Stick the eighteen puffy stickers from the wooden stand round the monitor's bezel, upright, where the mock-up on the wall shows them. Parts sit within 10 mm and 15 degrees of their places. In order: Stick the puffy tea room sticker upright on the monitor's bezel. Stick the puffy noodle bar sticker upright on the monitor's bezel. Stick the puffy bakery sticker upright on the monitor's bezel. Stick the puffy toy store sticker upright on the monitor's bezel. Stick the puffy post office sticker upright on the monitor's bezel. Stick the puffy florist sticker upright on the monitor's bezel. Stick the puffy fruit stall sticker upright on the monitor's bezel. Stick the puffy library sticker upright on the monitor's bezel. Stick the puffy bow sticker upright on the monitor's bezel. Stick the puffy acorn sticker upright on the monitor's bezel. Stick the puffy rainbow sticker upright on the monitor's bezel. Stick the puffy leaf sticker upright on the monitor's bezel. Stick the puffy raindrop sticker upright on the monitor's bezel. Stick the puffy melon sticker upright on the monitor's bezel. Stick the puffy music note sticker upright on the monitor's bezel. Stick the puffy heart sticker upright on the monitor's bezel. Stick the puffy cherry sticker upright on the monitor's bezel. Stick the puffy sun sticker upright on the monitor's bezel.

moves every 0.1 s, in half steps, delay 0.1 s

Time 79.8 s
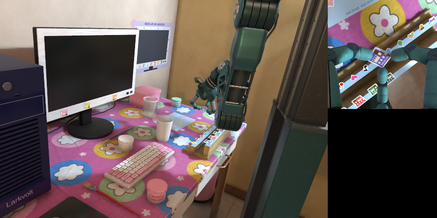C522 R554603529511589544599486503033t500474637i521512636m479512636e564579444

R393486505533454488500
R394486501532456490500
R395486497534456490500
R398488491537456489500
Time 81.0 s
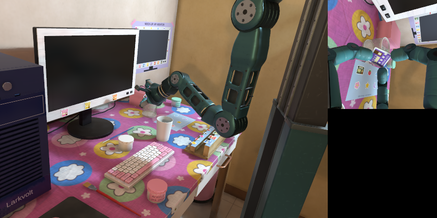C522 R485592521459533585553432551033t500474637i521512636m479512636e563580437

R404490460541462485500
R406496458541462485500
R410504457542462483500
R415512456544464482500
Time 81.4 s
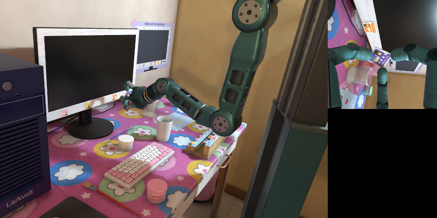C522 R463590513438513578531413539033t500474637i521512636m479512636e559579440

R421520457542466481500
R425526464538468481500
R435530478534472480500
R445530492530478483500
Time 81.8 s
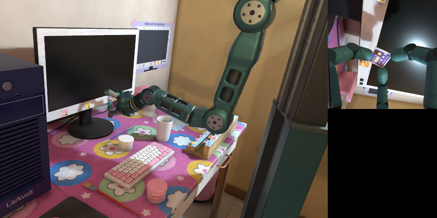C522 R446594504422501562511402515033t500474637i521512636m479512636e551578443

R457526504521484486500
R468522508514488488500
R482512507
R495504503502498498500
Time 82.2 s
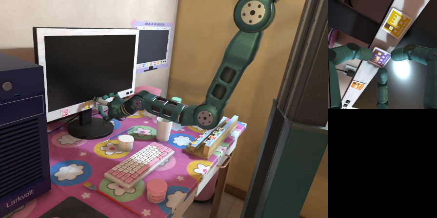C522 R437600504415500553500400500033t500474637i521512636m479512636e545577446

hold
hold
R498498502
R493500503
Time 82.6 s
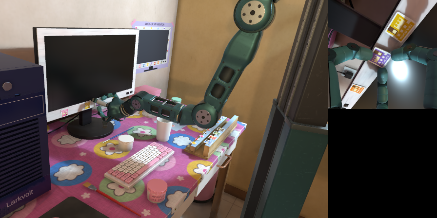C522 R437600504415500553500400500033t500474637i521512636m479512636e545577446

R493500503
hold
hold
hold
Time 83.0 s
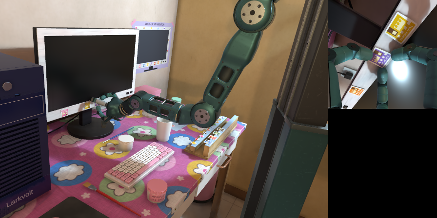C522 R436600505415500553500400500033t500474637i521512636m479512636e544577446

Rt500505497i496498498m504498498
Rt500507495i492496496m508496496
R498500502t500509495i490495495m510495495
R495500503m510495495
Rm510495495
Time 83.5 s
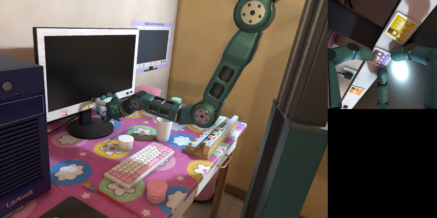C522 R435600505415500553500400500033t500474636i521512637m479512636e544577446

Rm510495495
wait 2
Rt500505498i495497498m505497498
Rt500499500i499500500m501500500
Ri501500500m499500500
Rt500498500i502501500m498501500
Rt500499500
hold
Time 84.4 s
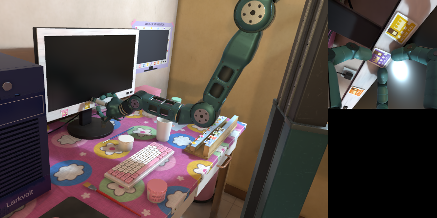C522 R435600505415500553500400500036t500472636i522513636m478513636e544577446

hold
R500500500
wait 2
R505500497t500498500i503502501m497502501
R509498494498502500500i504502501
R522488490491508504500t500499500m498501500
R539474489484514511500i501501500
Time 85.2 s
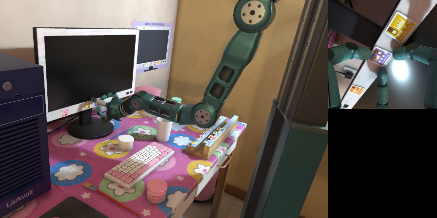C522 R437599504416500554500400501041t500471636i525514637m475514637e546577445

R558466496474522518500
R570462507466530520500
R576468518459534521500
R581476525458536521500
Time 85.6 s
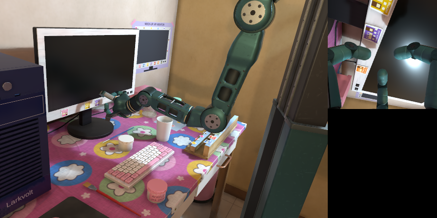C522 R450592504427504568515403521041t500471636i525515637m475514637e556579441

R586484528458536521500
R591492527458536521500
R595498524458538519500
R598504520460538517500
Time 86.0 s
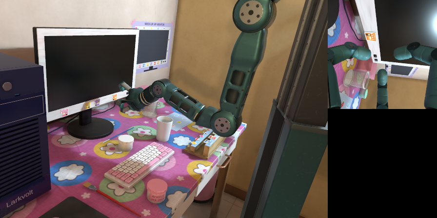C522 R470590510446519582538419544041t500471636i525515637m475514637e564580437

R598510518463538515500
R599512516463538515500
R599512514463538515500
R599512512463540513500
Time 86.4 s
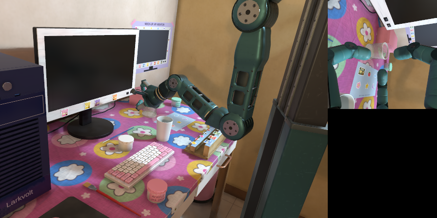C522 R493592514466539586560439551041t500471636i525515637m475514637e570579431

R598512510463540513500
R598512508463542513500
R599514506463544513500
R597514506465544514500
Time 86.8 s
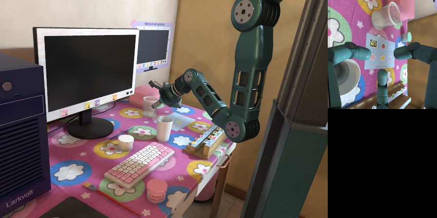C522 R515596516487560579581461544041t500471636i525515637m475514637e570579427

R597516504465544514500
R598516500467544512500
R598516498467546512500
R598516498467546514500
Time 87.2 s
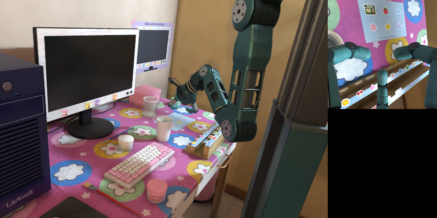C522 R537600515502578562595479522041t500471636i525515637m475514637e566579426

R598518496467546514500
R598518496467546512500
R596518496467546512500
R595520493467546514500
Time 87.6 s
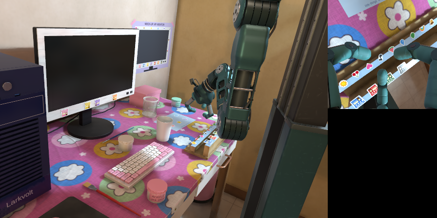C522 R558604514510592538599492492041t500471636i525515637m475514637e563579433

R589524492469544515500
R579528492471542515500
R558538495473536513500
R539546497477528512500
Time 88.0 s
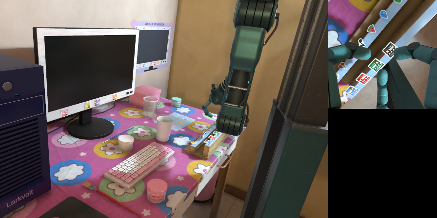C522 R576610511506599513592499461041t500471636i525515637m475514637e566579442

R522544500484520509500
R510536500488514508500
R504522501493508503500
hold
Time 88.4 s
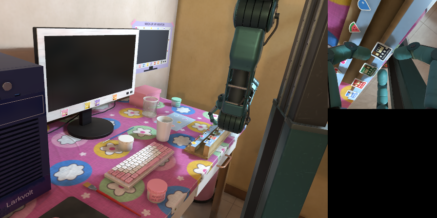C522 R581619511500600500586500449041t500471636i525515637m475514637e568579445

hold
hold
R500508500
R500516500
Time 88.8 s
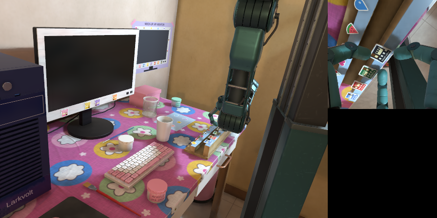C522 R581619511500600500586500449041t500471636i525515637m475514637e568579445

R500516500
R500512500
hold
hold
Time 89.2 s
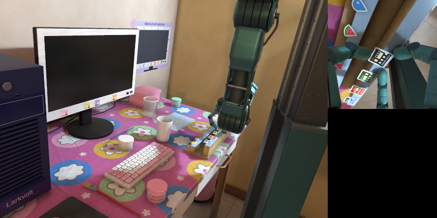C522 R581622511500600500586500449041t500471636i525514636m475514636e567579444

R500498502
R500494502
R500498502
R500502500
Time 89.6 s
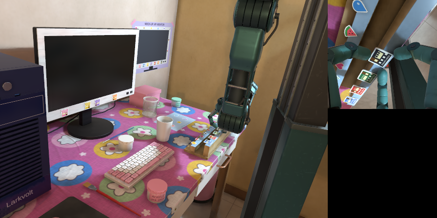C522 R581621511500600500586500449041t500471636i525514637m475514636e567579444

hold
hold
R500498500
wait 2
R500502498
hold
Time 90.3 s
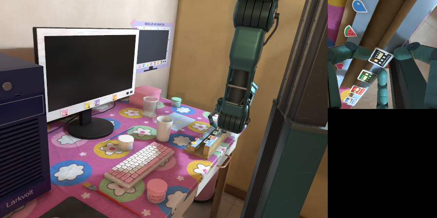C522 R581622511500600500586500449041t500471636i525514637m475514636e567579444

R500502500
hold
hold
Rt500503500i497498499m502499500
Rt500505500i495497500m504498500
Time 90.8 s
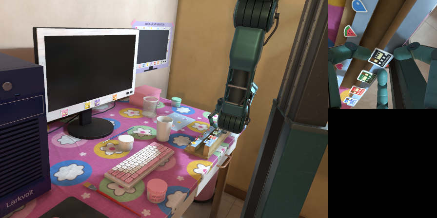C522 R581622511500600500586500449040t500472636i525514637m475514636e567579444

Rt500505500m504498500
Rt500504500i496498500m504498500
Rt500498500i495497500m502499500
Rt500500499i497498498m503499498
hold
